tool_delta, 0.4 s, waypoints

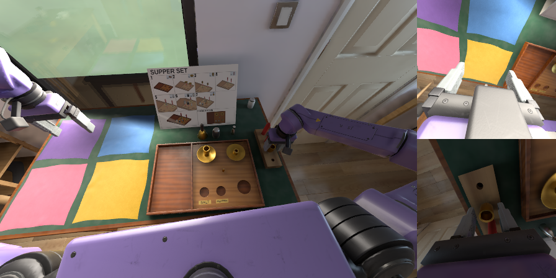R 296 570 310, 0 100 0, -100 0 1, 48. L -437 364 264, 0 100 0, 99 0 14, 94. Base. Head -8 58. Camera 629, 0 85 53, 100 0 0

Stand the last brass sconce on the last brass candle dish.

R500500503500500500500 L500500500 B500500500
